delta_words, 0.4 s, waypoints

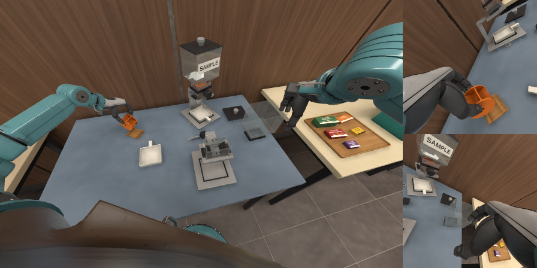R 249 276 286, 0 100 0, 27 0 96, 68, tips 16 5 125, 22 88 126, 4 88 126. L -369 464 473, 1 100 0, -36 0 -93, 38, tips 16 -21 124, 21 -73 125, 4 -73 125. Base. Camera 588, 0 78 62, 100 0 0

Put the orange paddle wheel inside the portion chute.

R close 1t500499500i500501500m500501500 L right 18 up 11 near 9 cw 7 close 15t501469490i500521494m501512496 B500500500
